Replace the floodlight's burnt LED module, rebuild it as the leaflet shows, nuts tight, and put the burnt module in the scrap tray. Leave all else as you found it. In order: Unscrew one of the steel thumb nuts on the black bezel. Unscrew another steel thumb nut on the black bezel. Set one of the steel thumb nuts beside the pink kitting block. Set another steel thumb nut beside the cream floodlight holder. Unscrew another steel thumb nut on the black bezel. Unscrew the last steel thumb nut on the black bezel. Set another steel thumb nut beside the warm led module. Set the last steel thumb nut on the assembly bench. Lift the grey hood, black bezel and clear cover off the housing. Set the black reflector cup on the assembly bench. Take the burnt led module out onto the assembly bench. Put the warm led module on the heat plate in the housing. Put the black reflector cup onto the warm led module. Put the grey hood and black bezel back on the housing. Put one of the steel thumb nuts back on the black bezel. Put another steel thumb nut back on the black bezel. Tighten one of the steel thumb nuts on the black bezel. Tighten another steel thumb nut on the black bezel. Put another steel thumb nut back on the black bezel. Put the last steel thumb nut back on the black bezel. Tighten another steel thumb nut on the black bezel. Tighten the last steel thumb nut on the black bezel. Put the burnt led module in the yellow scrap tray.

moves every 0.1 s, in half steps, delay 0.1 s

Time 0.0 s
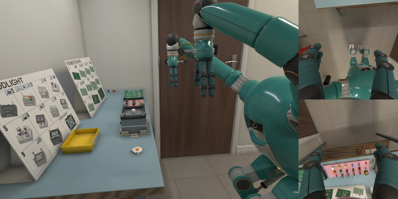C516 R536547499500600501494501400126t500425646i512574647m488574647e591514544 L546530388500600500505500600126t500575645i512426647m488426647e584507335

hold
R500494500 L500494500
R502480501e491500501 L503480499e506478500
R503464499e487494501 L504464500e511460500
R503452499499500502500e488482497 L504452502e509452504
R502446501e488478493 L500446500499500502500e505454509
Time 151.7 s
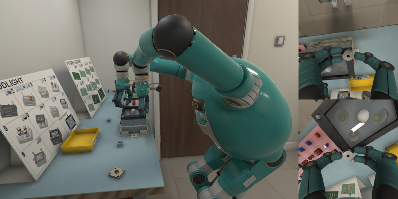C516 R471568455500600500452500412024t500479629i512520630m488520630e493519525 L495567424500600500489500401024t500521630i512480631m488480631e517492355

R500500500500502500500 Lt500494498i500504498m500504499
R500500500500504500500t500500499i500500499m500501500 L500500500500504500500t500500499i500501499m500501500
R498500499500508500500t500502498i500499499m500499499 L500500500500508500500t500496498i500504499m500503499
R498500499500522500500t500506496i500497497m500496497 L499500502500522500500t500493496i500506498m500505498
R500500500500538500500t500508495i500495497m500494497 L499500502500538500500t500491495i500507497m500507497
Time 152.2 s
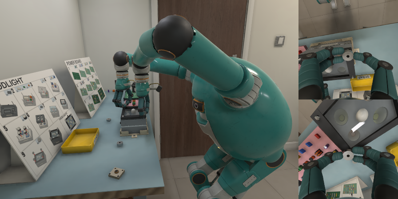C516 R471568455500600500444500417018t500481629i512516629m488516629e493519525 L495567424500600500480500402016t500518629i512485630m488484629e517493354

R501500498500560500500t500508496 L499498502500560500500
R501498498500580500500t500509497i500494499m500495499e503486499 L500498500500580500500t500491496i500506498m500506498e495512496
R499498497498598499500 L499498502502598501500
R499498497499612502500 L501498503502610501500
R499500497500616500500i500494498m500495498 L502500501500614500500t500492496m500504498e493516497
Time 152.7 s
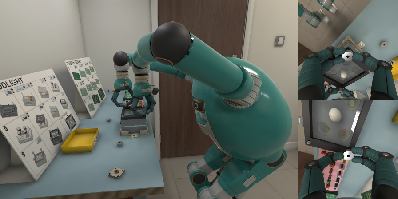C516 R471568455500600500402500481014t500483629i512514630m488514629e494517526 L495567424500600501417500444014t500517629i512486630m488486630e515497353

R498500499500616500500t500507496i500495498m500496498 L502500501500616500500t500494497i500504498m500503499
R498500499500618500500t500506497i500496499m500497499e504482500 L502500501500616500500t500495498i500503499m500502499
R498500499500618500500t500505497i500497499m500498499 L500500500500616500500t500496498i500502499
R499500502500618500500t500504498 L500500500500618500500m500501499
R499500502498618499500i500498499m500498499 L502500501500616500500t500497499m500501500e492520499
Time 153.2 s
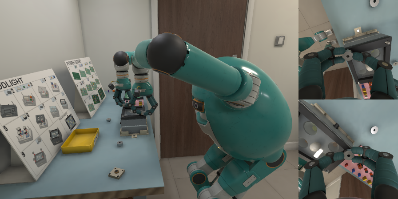C516 R471568455500600500438500578015t500483629i512515630m488514630e495513526 L495567424501600500412500548015t500517629i512486630m488485630e513503352

R499500502500618500500m500499500 L502500501502616501500i500502500
R499500502500616500500t500503498e504482500 L500500500502616501500e495518496
R500500500500616500500 L500500500502616501500i500502499
R501500503500616500500 L500500500499616502500
R501502503500618500500t500504498 L501500498499616502500e494518500
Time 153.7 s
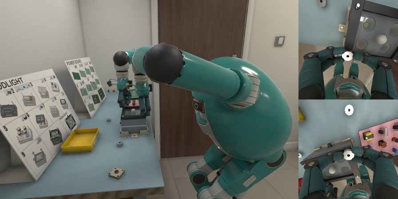C516 R471568455500600500541500591015t500482629i512515630m488515630e496509525 L495567424500600500501500600015t500518630i512485630m488485630e511508351

R502500501500616500500 L501500498500616500500t500497498i500501499m500501499
R502500501498616499500t500505498m500498499e507480499 L500500500502616501500e496514498
R500500500498616499500 L500500500502614501500
R502500501500616500500 L500500500500614500500i500502499m500502499
R502500501500616500500 L498500499500616500500t500496498i500503499m500503499e496514500
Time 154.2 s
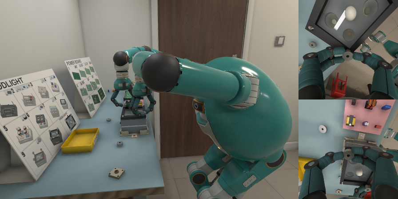C516 R471568455500600500600500506015t500482629i512515630m488515630e497505525 L495567424500600500589500546015t500518629i512485630m488485630e509513351

R502500501500616500500 L498500499502616501500t500495498i500504499
R503500499500616500500e507480494 L500500500502616501500
R501500498498616499500 L500500500500616500500i500503499
R503500499498616499500 L499500502500616500500t500496498m500502499e496514500
R503500499500616500500e509476493 L499500502500616500500i500502499
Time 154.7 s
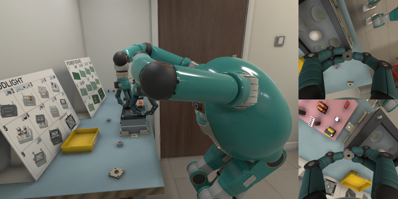C516 R471568455500600500551500414015t500482629i512515630m488514630e499500524 L495567424500600500582500443015t500518630i512486630m488485630e508517351

R501500498500608500500 L499500502500606500500t500497498m500501499
R501500498500568500500 L499500502500566500500i500501499
L499500502500524500500
Lm500501500
Lt500496498i500502499
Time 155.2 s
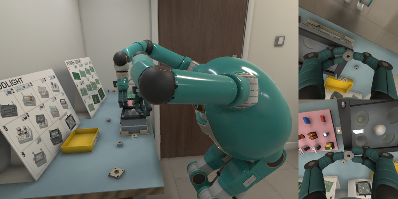C516 R471568455500600500502500400015t500482629i512515630m488514630e500497523 L495567424500600500543500410015t500518629i512486630m488485630e508520351

Rt500503498m500499499
Rt500501500i500499500m500499500 Lt500499500i500501500
R501500498500494500500t500499500i500501500m500501500 L499500502500494500500t500501500i500499500m500499500
R501500498500486500500t500498500i500502500m500502500 L499500502500486500500t500502500i500498500m500498500
R501500498500474500500t500497500i500504500m500504500 L499500502500474500500t500503500i500496500m500496500
R500500500500438500500t500497500i500504500 L500500500500438500500t500503500i500496500m500496500
R500500500500404500500m500503500 L500500500500404500500e505482498
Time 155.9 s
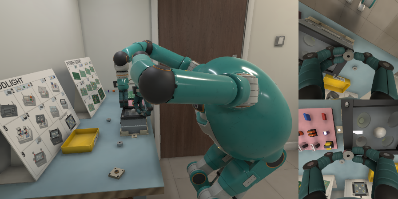C516 R471568455500600500518500402021t500479630i512517630m488517630e500498523 L495567424500600500557500418021t500521630i512483630m488483630e508519351

R500500500500388500500 L500500500500388500500
R500500500500386500500e494516504 L500500500500386500500
R500502500500384500500m500501500 L500500500500386500500i500499500m500499500
R498500499499384502500i500501500 L502500501500386500500t500499500e504484500
R500500500499384502500t500501500 L500500500501384498500i500499500
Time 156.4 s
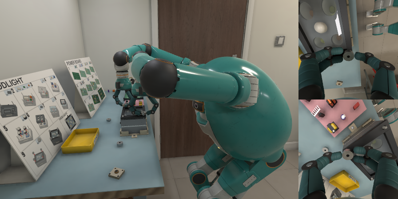C516 R471568455500600500594500467025t500478630i512519630m488519630e498504525 L495567424500600500600500508025t500523630i512481630m488480630e509514351

R500500500502384501500m500501501 L500498500501384498500i500499500e507480499
R500502500502384501500 L501500498498384499500
R500500500500384500500e497512503 L500500500498386499500
R499500502500386500500 L500500500500386500500
R500498500500384500500 L500498500500384500500e509478499
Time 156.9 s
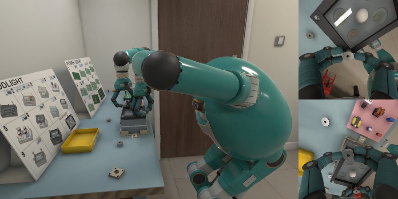C516 R471568455500600500573500568025t500479630i512520630m488520631e496508526 L495567424500600500539500592024t500522630i512480630m488480630e510510351

R501500498500384500500 L500500500500386500500
R500500500500384500500e496514500 L500500500498386499500
R500500500502386501500 L500500500498384499500
R500500500502384501500 L500500500500384500500e507480505
R500502500500384500500 L500500500500386500500
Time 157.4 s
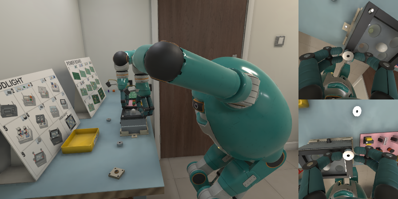C516 R471568455500600501474499597025t500479630i512520630m488520631e495512525 L495567424500600500437500578024t500522630i512480630m488480630e512504352

R500500500500384500500e498510504 L500500500500384500500
R500500500500384500500 L500500500500384500500e509476504
R500500500500384500500 L501500498498384499500
R500500500500384500500 L500500500500386500500
R500502500500384500500 L500500500500384500500e509480504
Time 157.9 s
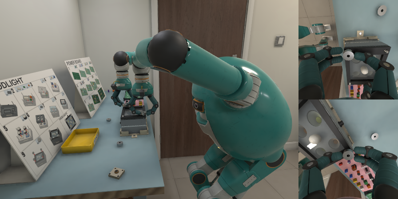C516 R471568455500600500402500522025t500479630i512520630m488520631e494516526 L495567424500600500402500481024t500522630i512480630m488480630e514499352

R500500500500384500500 L500498500500384500500
R500500500500384500500e498508499 L500500500501384498500
R500500500500384500500 L500500500501386498500e510476508
R500500500502392501500 L501500498498394499500
R500500500500432500500 L500500500498434499500
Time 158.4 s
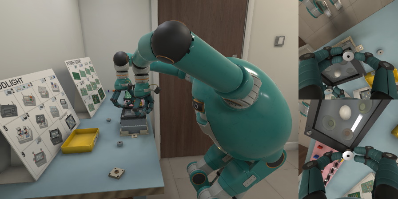C516 R471568455500600500435500424025t500479630i512520630m488520631e493518526 L495566424500600500470500405024t500522630i512480630m488480630e517493354

L500502500500476500500
hold
hold
Rt500504500i500496501m500496500 L500498500500502500500t500495499i500504500m500504500
R500500500500502500500t500505500m500495500 Li500505500
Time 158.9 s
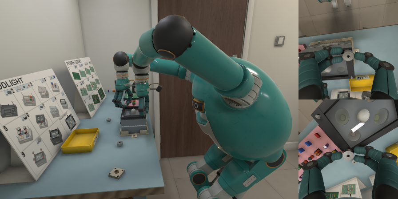C516 R471568455500600500451500413025t500479630i512520630m488520631e493519526 L495567424500600500489500401024t500522630i512480630m488480630e517492354

R500500500500504500500i500495500 L500500500500504500500t500495500m500505500
R500500500500508500500t500501499i500500499m500500499 L502500501500508500500t500499499i500500499m500500499
R499500497500520500500t500504497i500498498m500498498 L501500503500522500500t500496497i500501498m500501498
R499500497500538500500t500507495i500496497m500495497 L499500502500538500500t500493495i500504497m500504497
R501500498500562500500t500508495i500495497m500494497 L499500502500560500500t500492495
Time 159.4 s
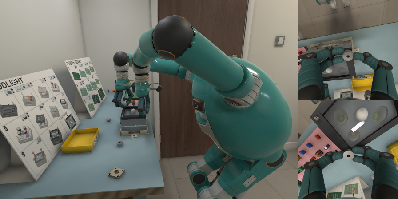C516 R471568455500600500441500419018t500481629i512516630m488516630e493519526 L495567424500600500477500403018t500519629i512484629m488484629e517493354

R501498498500580500500t500509496i500494498m500493498 L499500502500580500500t500491496i500506498m500506498e495512496
R499498497500598500500t500509496 L499500502500600500500
R499498497500612500500e504480500 L500500500500610500500m500506498
R498498499500616500500i500495498 L500500500502616501500t500491496
R500498500500618500500t500508496m500496498 L502500501502618501500
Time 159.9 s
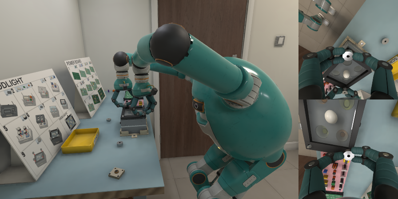C516 R471568455500600500400500492014t500483629i512514629m488514630e494515526 L495567424500600500412500453015t500517629i512485629m488484629e515499352

R498500499500618500500t500506497i500497499 L502500501500616500500e492518499
R498500499500616500500t500505498m500497499 L502500501499616502500
R500498500500618500500i500498499m500498499 L502500501499618502500
R499500502500618500500t500504498i500498499e506484502 L502500501500618500500t500492496i500505498e492518499
R499500502500616500500t500504498m500498499 L502500501500616500500t500493496
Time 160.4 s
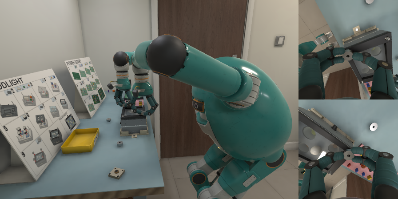C516 R471568455500600500447500585015t500483629i512515630m488515630e495512526 L495567424500600500417500556015t500517629i512485629m488484629e512504352

R499500502500616500500i500499499 L500500500502616501500
R499500502500616500500t500504498 L500502500502616501500e494518498
R501500503500618500500 L501502498501616503500
R501500503500616500500e506482500 L501500498499616502500t500492497m500506498
R501500503500616500500i500498499 L501500498500616500500t500493497i500504499m500505498
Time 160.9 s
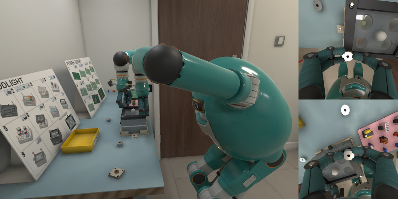C516 R471568455500600500551500586015t500483629i512515630m488515630e496509525 L495567424500600500512500599014t500517629i512486629m488485629e510509351

R502500501500616500500t500505498 L501500498500614500500i500503499m500505499e497512497
R502500501498616499500 L501500498502614501500t500494497
R502500501498616499500e507480499 L499500497502616501500m500504499
R502500501500616500500 L499500497500618500500t500495498i500502499m500503499
R503500499501616498500 L499500497500616500500t500496498
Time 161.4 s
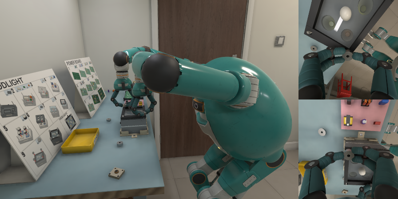C516 R470568455500600500600500494015t500483630i512515629m488515630e498504525 L495567424500600500593500536014t500517629i512486629m488485630e509514351

R503500499498616499500 L498500499500614500500i500501499e496514500
R503500499500616500500 L498500499502614501500t500496498m500502499
R503500499500616500500e509476493 L498500499502616501500
R503500497498616499500 L498500499502616501500
R503498499498608499500 L498500499499606502500e496510505
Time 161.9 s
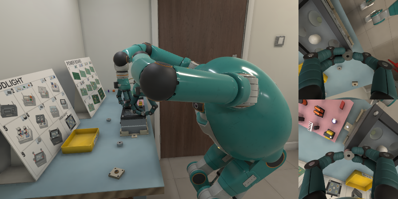C516 R471568455500600500541500409015t500483630i512515629m488515630e500499524 L495567424500600500575500434015t500517629i512486630m488485630e508519351

R501500498500566500500 L497500501499568502500i500502499m500503499
R502500496500524500500
Lt500495498
hold
Rt500503498i500498500 Lt500496498
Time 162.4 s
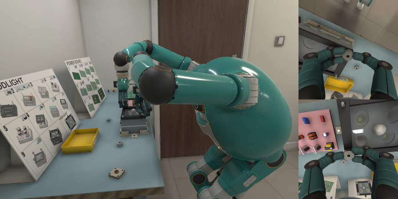C516 R471568455500600500501500400015t500483630i512515630m488515630e500497523 L495567424500600500543500410015t500518629i512486630m488485630e508520351

R501500498500496500500t500501500i500499500m500499500 Lt500499500i500501500m500501500
R501500498500494500500t500499500i500501500m500501500 L497500501500494500500t500501500i500499500m500499500
R501500498500486500500t500498500i500503500m500502500 L497500501500486500500t500502500i500498500m500498500
R501500498500472500500t500497500i500504500m500504500 L498500499500472500500t500503500i500496500m500496500
R501500498500438500500t500497500m500504500 L500500500501438498500t500503500i500496500
R500500500500404500500 L500500500501404498500
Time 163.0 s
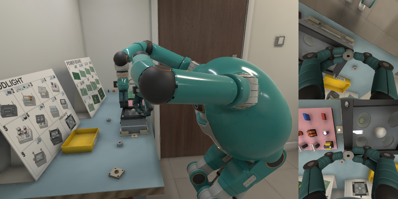C516 R471568455500600500518500402021t500479630i512518630m488517630e500499524 L495567424499600500557500418020t500520630i512483630m488483630e508519351

R500500500500388500500e494516504 L500500500500388500500e504480500
R500500500502384501500 L500500500498384499500i500498500m500499500
R500500500502384501500i500501500 L500500500498386499500
R500502500500384500500m500501500 L500500500500386500500i500499501m500499501e506478500
R500500500500384500500t500500499 L500500500500384500500t500499500
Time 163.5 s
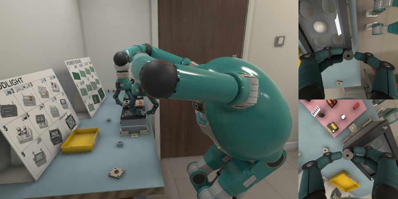C516 R471568455500600500595500467025t500478630i512519630m488520630e498504525 L495567424500600499600500508025t500522630i512480630m488481630e509514351

R500500500500386500500e497510503 L500500500500386500500
R500502500500386500500 L500500500500386500500
R500500500499384502500 L500500500500384500500
R500500500501384503500 L500500500500384500500e506482500
R500500500502384501500 L500500500500386500500
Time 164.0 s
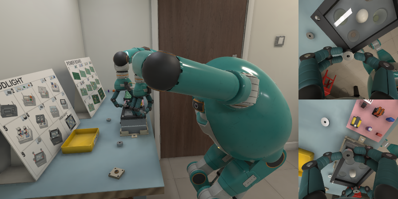C516 R471568455500600500573500568025t500478629i512520630m488520630e496508526 L495567424500600500540500592024t500521630i512480631m488480631e510510351

R501500498500382500500 L502500501500386500500e507478503
R498500499500384500500 L500500500498386499500
R499500502500384500500e496510498 L500498500500384500500
R500500500500384500500 L500500500501384498500
R500500500500384500500 L500500500501384498500e507480505
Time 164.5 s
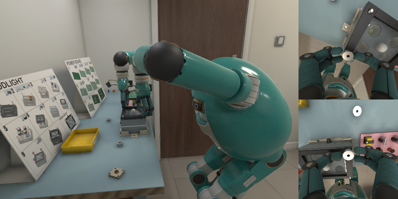C516 R471568455500600500474500596025t500478629i512520630m488520630e495512526 L495567424500600500438500579024t500521630i512480631m488480631e512505351

R500500500502384501500 L500500500498384499500
R500500500500384500500 L500500500498384499500
R500500500500384500500e497510501 L500500500500384500500e509478504
R500500500500384500500 L500500500500384500500
R500500500500384500500 L500500500500386500500
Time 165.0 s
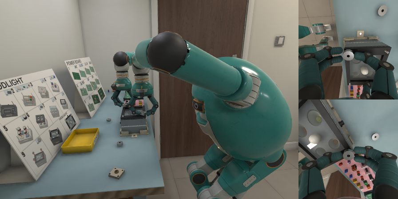C516 R471568455500600500402500521025t500478629i512520630m488520630e494516526 L495567424500600500402500481024t500521630i512480631m488480631e514499352

R500502500500384500500 L500500500500386500500e508478506
R500500500500384500500 L500500500498384499500
R500498500500384500500e498508499 L500500500498386499500
R500502500500392500500 L500500500500392500500
R500500500500434500500 L500498500500434500500
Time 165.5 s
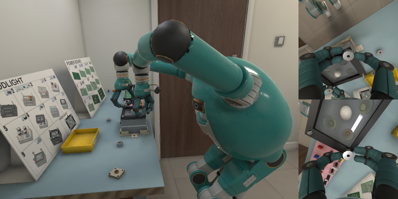C516 R471568455500600500435500424025t500478629i512520630m488520630e493519526 L495567424500600500469500405024t500521630i512480631m488480631e517493354

R500500500500474500500 L500500500500476500500
hold
hold
R500500500500502500500t500505500i500496500m500496500 Lt500495500i500504500m500504500
R500500500500504500500m500495500 L500500500500502500500t500498499i500502499m500502499
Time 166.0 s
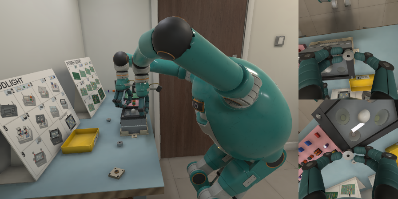C516 R471568455500600500452500412025t500478629i512520630m488520630e493520526 L495567424500600500489500401024t500521630i512480631m488480631e517493354

R500500500500504500500t500505500i500496500 L500500500500504500500t500495497i500504498m500504498
R500500500500506500500t500500499i500501500m500501500 L502498501500508500500t500493496i500505497m500505497
R498500499500522500500t500503498i500499499m500499499 L500498500500522500500t500491495i500506497m500506497e502498501
R499500497500540500500t500507496i500497498m500496497 L500498500500538500500
R501500498500560500500t500509495i500494497m500494496e503486499 L499498502500560500500t500492496i500506498m500505498
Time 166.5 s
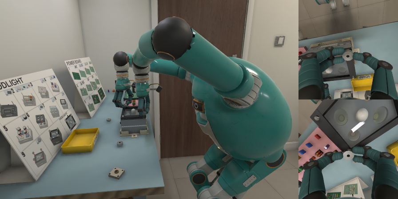C516 R471568455500600500441500419019t500481629i512517630m488517630e493519526 L495567424500600500477500403015t500517628i512485629m488485629e517493354

R501500498500580500500t500510496i500493498m500493498 L499498502500580500500t500492496m500506498
R501498498499600502500 L501498503502598501500
R501498498500612500500 L501498503502612501500t500491496i500506498m500506498e492520494
R498498499500616500500 L501498503500616500500
R498500499500616500500t500507497m500496498 L502498501500616500500t500492496i500505498m500505498
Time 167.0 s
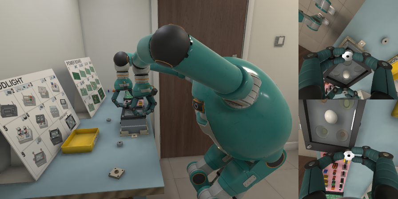C516 R471568455500600500400500492014t500483629i512514630m488514630e494516526 L495567424500600500411500453014t500517629i512486629m488486629e514499352

R498500499500616500500t500506497i500496498 L502500501500616500500t500493497i500504499m500504499e493518497
R500500500500618500500t500505498i500497499m500498499 L502500501500618500500t500494497i500503499m500503499
R499500502500616500500t500504498i500498499e506482502 L502500501500618500500t500495498i500502499
R499500502500616500500m500499499 L502500501502616501500t500496498i500502499m500502499
R499500502500618500500t500503498m500499500 L503500499502616501500i500501499e494518498
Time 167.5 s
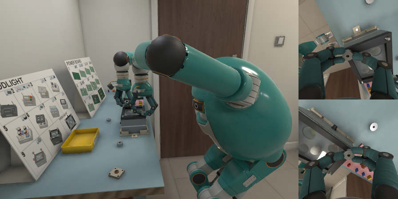C516 R471568455500600500446500584015t500483629i512515630m488515630e495512526 L495567424500600500417500556014t500517629i512485630m488486630e512505352

R499500502500618500500 L501500498500618500500m500501499
R499500502500618500500 L501500498499618502500t500496498
R501500503500618500500e506482502 L501500498502618501500i500501500e496516500
R501500503500616500500 L501500498500616500500i500502500m500502499
R501500503500616500500 L501500498500616500500t500495497i500502499m500503499
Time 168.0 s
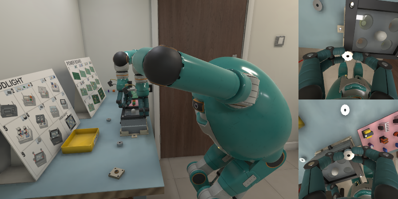C516 R471568455500600500551500586015t500482629i512515630m488515630e496509525 L495567424500600500512500599015t500518629i512485630m488485630e510509351

R502500501498616499500 L499500497502616501500i500503499e496516498
R502500501498618499500 L499500497502618501500
R502500501500616500500e507480499 L498500499501616503500
R502500501500616500500 L498500499500616500500
R503500499500618500500 L498500499500616500500
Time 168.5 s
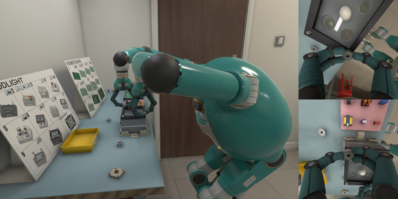C516 R471568455500600500600500495015t500482629i512515630m488515630e497504525 L495567424500600500593500536015t500517629i512486630m488485630e509514351

R502500501498616499500t500506498i500497499m500497499e509478495 L498500499500616500500e494512498
R503500499498616499500 L498500499502616501500
R503500499500618500500 L498500499502616501500
R503500499501616498500 L497500501500614500500
R503500499499608497500 L499500502500608500500t500496498i500501499m500502499e495510507
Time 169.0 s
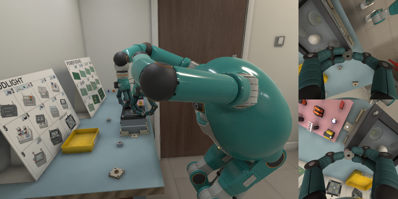C516 R471568455500600500541500409015t500483629i512515630m488515630e499499524 L495567424500600500575500434015t500518629i512486630m488486630e508519351

R503500499498568499500t500504498m500498500e506484496 L499500502500568500500
hold
R502500496 L499500502500504500500t500495498
Ri500498499m500498499
Rt500503498m500499499 Li500502500
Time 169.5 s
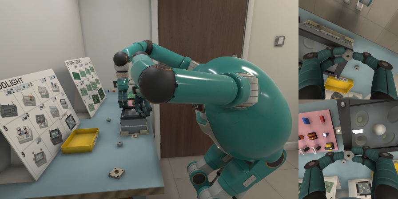C516 R471568455500600500501500400015t500483630i512515630m488515631e500497523 L495567424500600500542500409015t500518629i512485629m488486630e508519351

Rt500502499 Lt500496498
Rt500501500i500499500m500499500 L499500502502496501500t500499500i500501500m500501500
R501500498500494500500t500499500i500501500m500501500 L499500502500494500500t500501500i500499500m500499500
R501500498500486500500t500498500i500502500m500502500 L499500502500488500500t500502500i500497500m500498500
R501502498500472500500t500497500i500504500m500504500 L499500502500474500500t500503500i500496500m500496500
R501502498502438501500t500497500i500504500m500504500 L500500500500438500500i500496500
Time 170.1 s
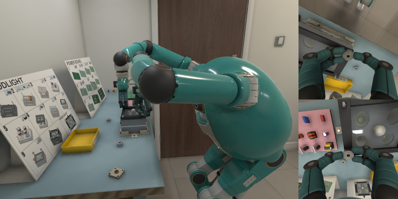C516 R471568455500600500508500400018t500480630i512516630m488516630e500498523 L495567424500600500548500412018t500520630i512484630m488484630e508519351

R500500500502404501500 L500500500500404500500t500502500
R500500500500388500500t500498499 L500500500500388500500
R499500502500382500500m500501500 L500500500498384499500m500499500
R499500502500382500500t500500499i500501500m500501500e496514505 L500500500499384497500m500499500e504480500
R500500500500384500500t500501500m500501500 L500500500500384500500m500498501
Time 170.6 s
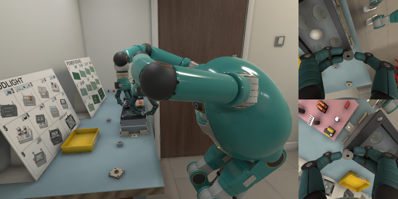C516 R471568455500600500585500447025t500477629i512519630m488519631e498503525 L495567424500600499599500486024t500522630i512481630m488481630e509515351

R501500498500386500500 L501500498500384500500t500499500i500499501
R500500500500384500500 L500500500500384500500e506480500
R499500502499384502500 L500500500500384500500
R500500500499384502500e497512503 L500498500500384500500
R500500500502384501500 L500500500500384500500
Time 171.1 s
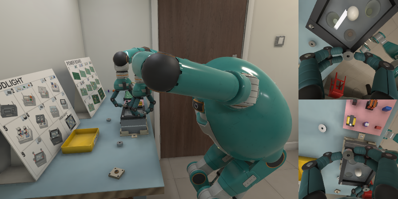C516 R471568455500600500587500550025t500478629i512520631m488520631e496508526 L495567424500600500558500581024t500521630i512480631m488480631e510511351

R501500498502382501500 L500500500498384499500e506480502
R500502500500384500500 L500500500499386497500
R500500500500384500500 L500498500500386500500
R500500500500384500500e497510501 L500500500500384500500e508478501
R500500500500384500500 L500500500500384500500
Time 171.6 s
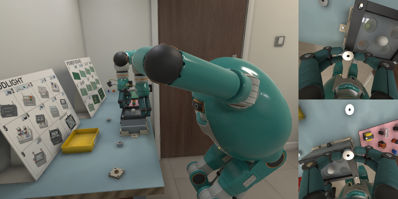C516 R471568455500600500495500600025t500478629i512520631m488520631e495512526 L495567424500600500456500590024t500521630i512480631m488480631e512506351

R500500500500384500500 L500500500500384500500
R500502500500384500500 L500500500498384499500
R500500500500384500500e497510501 L500500500498384499500e508474506
R500500500500384500500 L500500500500386500500
R500498500499384502500 L500500500500386500500
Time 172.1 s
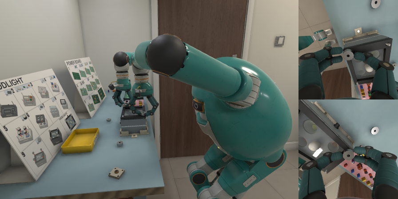C516 R471568455500600500409500542025t500478629i512520631m488520631e494515526 L495567424500600500400500502024t500521630i512480631m488480631e514500352

R500500500500384500500 L500500500500384500500
R500500500502384501500e498508499 L500500500500384500500e510476506
R500500500502384501500 L500500500500386500500
R500500500500384500500 L502500501500384500500
R498502499500392500500e498508499 L500500500501392498500
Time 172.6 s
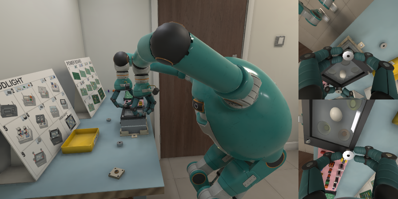C516 R471568455500600500421500439025t500478629i512520631m488520631e493519526 L495567424499600500451500413024t500521630i512480631m488480631e516495354

R500502500500434500500 L500500500501434498500
R500498500500476500500 L500498500500476500500
hold
R500500500
Rt500504500i500496500m500496500 Lt500495500i500505500m500504500
